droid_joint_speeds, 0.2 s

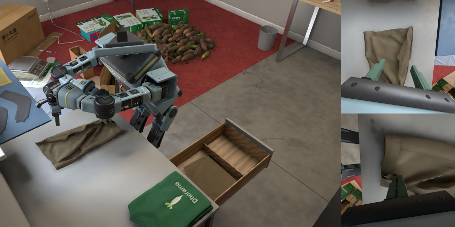R joints 108 10 -100 123 79 -84 1, 284 13 227, -4 1 -100, 92 38 -3, 3. L joints 123 2 -90 72 91 -87 53, 555 -49 371, 12 -4 -99, -29 -96 0, 70. Torso joints 413. Base. Camera 913 1280 1558, -50 -54 -68, -75 66 2

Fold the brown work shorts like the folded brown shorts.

[0.12, 0.11, 0.02, 0.12, 0.21, 0.09, -0.49, 1.00, 0.00, 0.00, 0.00, -0.01, 0.00, 0.00, 0.00, 0.37, 0.001, 0.000, 0.000, 0.00]
